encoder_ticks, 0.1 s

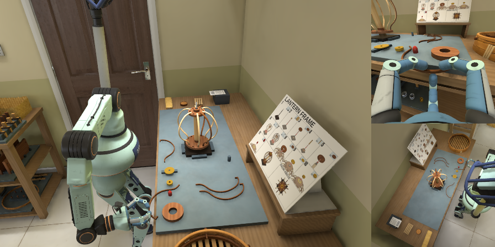R joints 92 84 86 74 98 -52, 180 -408 28, 97 26 0, 22 -83 -50, 25, tips 0 -20 133, 18 11 132, -18 10 132. Torso joints 307. Base. Camera 310 -1094 851, 4 85 -52, 100 -7 -5
3096,3001,3030,2890,3166,1461,25,0,-20,133,18,11,132,-18,10,132,307,0,0,2048

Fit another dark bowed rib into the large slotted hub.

3096,3001,3031,2890,3165,1461,20,0,-15,133,14,9,132,-14,8,132,307,0,0,2048
